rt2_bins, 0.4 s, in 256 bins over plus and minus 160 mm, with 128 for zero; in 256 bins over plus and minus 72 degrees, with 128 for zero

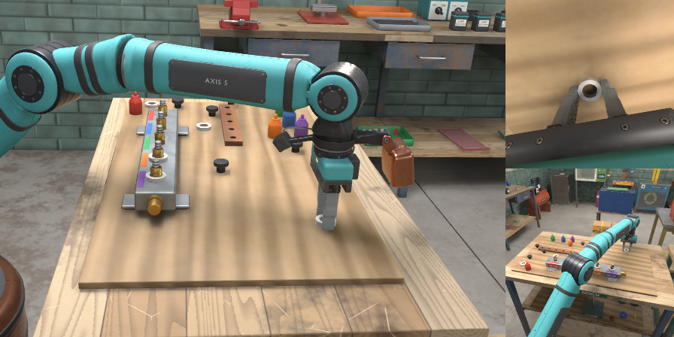R 974 -353 26, 0 0 -100, -7 100 0, 35. Camera 788 -1309 525, 5 92 -40, 100 -4 5

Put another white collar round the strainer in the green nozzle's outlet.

0 122 133 140 128 128 128 193
